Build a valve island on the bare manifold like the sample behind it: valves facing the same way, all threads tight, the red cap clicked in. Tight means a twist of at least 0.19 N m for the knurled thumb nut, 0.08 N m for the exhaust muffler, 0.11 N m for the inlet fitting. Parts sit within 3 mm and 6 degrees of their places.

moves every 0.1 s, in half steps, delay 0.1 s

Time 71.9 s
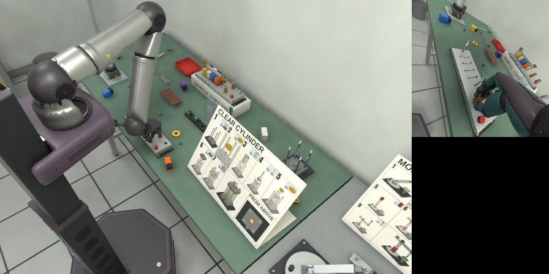C548 R441734463501600504524496597007t514533625i524555625m506557625r490540563l479539557e457609474

R500498498500662498500t503520494i498495498l500500498
R500500498500664498500t503521493i498494498m500493497r500500497l500500498
R498498498500666500500l500500498
R498500498500666500500m500493496r500501497l500501498
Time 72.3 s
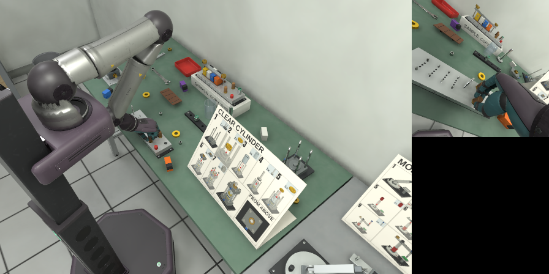C548 R441734463504600502593495536007t514534625i523555625m506557625r491540559l479540554e464615469

R498500498498666500500i499494497l500501498
R498500498498666500500e554540438
R498498498498666502500t504520493m499492496r499501499l500501499
R500498498500666502500
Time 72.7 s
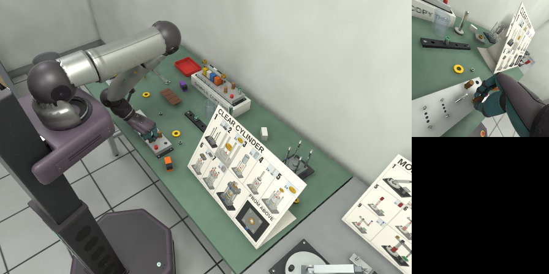C548 R441734463504600498587495451007t514535625i524556625m506558625r490541557l478541552e471621460

R500498498500666502500e558542407
R500498498500666502500i498492497m500491496r500501499l500500499
R500498498500666502500e556544383
R500498498500666502500
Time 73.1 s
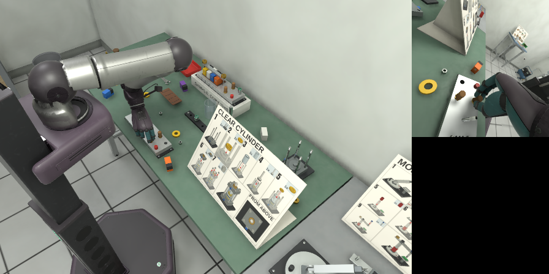C548 R441734463501600496528496404007t515535625i524556625m506557625r490542556l478542551e478625450

R500498498500666502500
R500500498500666502500e541536343
R500500498500666502500
R500498498500666502500
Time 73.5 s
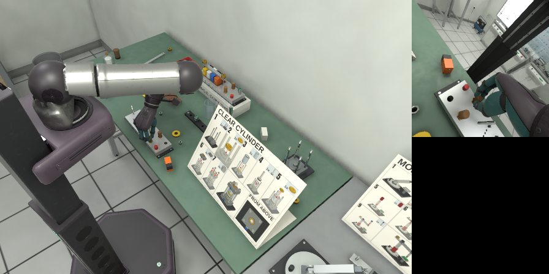C548 R441734463498600497444496417007t516535625i524556625m506557625r490543556l478542551e486631430

R500498498500664502500t501519493
R500498498500662502500e494512314
R500498498500644502500
R498498498500618502500
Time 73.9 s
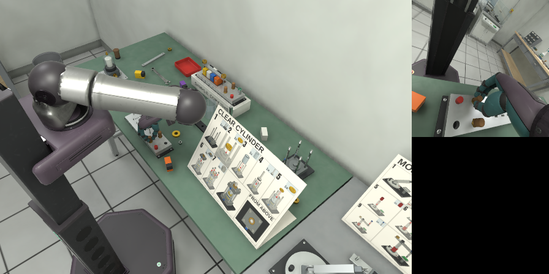C548 R441734462496600500400496499007t515535625i524556625m506557625r490543556l478542551e488634396

R498498500500578502500
hold
hold
hold
